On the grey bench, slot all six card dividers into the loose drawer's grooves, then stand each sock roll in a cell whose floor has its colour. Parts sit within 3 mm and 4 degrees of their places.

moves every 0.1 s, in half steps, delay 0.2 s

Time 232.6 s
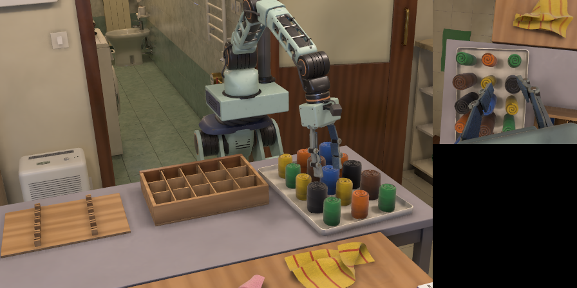C522 R569662596513598484421500439064e532568684

R501514464
R501512483
R501512494
R500508500
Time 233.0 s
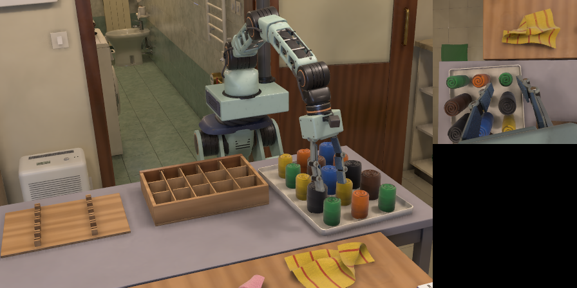C522 R568665580514596478415500448064e533580678

hold
hold
R500500500
hold
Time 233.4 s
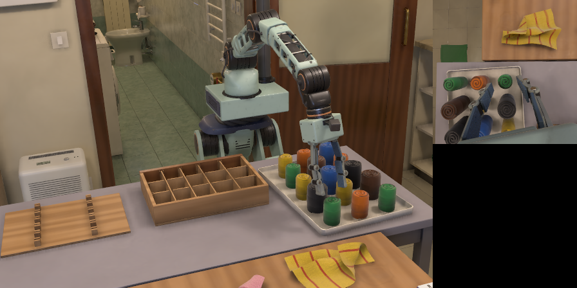C522 R568667579514596477415500448064e534581677

hold
R502512499
R502526499
R502534499
R501530502
R501520502
